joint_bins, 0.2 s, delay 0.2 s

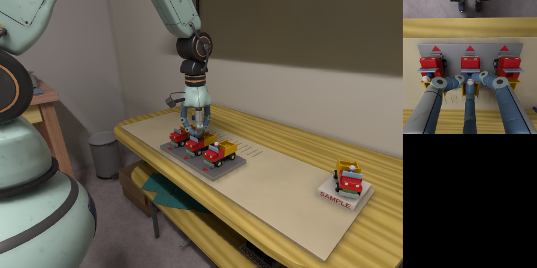R joints 0 23 118 0 32 -60, 417 -3 97, 1 0 -100, 51 86 0, 7, tips 0 -11 146, 11 6 146, -10 6 145. Torso joints 290. Base. Camera -1 -508 384, 59 69 -41, 75 -66 -2

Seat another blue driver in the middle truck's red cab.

128 128 128 128 128 128 0 128 128 128 128 128 128 128 128 128 128 128 128 128
